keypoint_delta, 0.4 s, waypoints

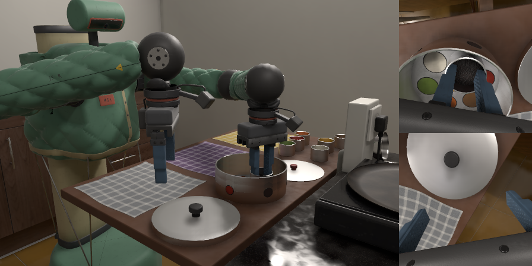R -71 233 627, 0 100 0, -5 0 -100, 110. L 141 299 746, 0 100 0, -89 0 -46, 27. Base. Camera 1146, 0 26 97, 100 2 0

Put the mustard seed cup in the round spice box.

R500500500 L500514500495500497505500502 B500500500
